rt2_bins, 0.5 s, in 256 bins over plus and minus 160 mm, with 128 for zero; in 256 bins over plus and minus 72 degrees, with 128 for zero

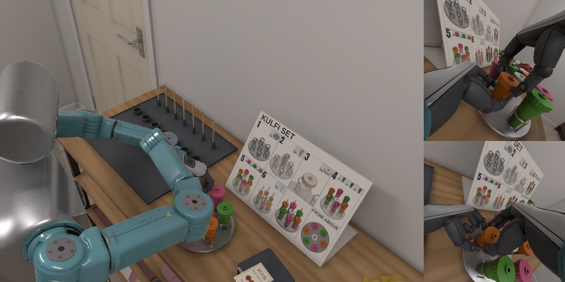R 479 28 114, 1 0 -100, 85 -53 1, 45, tips 12 16 124, 23 74 125, 4 78 126. L 481 30 66, -47 -82 -34, -87 50 0, 19, tips 15 -23 124, 17 -71 126, 7 -44 63. Base. Camera 99 -749 1083, 37 65 -67, 87 -49 1

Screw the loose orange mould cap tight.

0 128 128 128 128 128 128 103 130 125 128 127 134 128 128 132 127 128 128 128 128 128 128 177 127 133 129 126 123 128 128 128 136 128 128 128
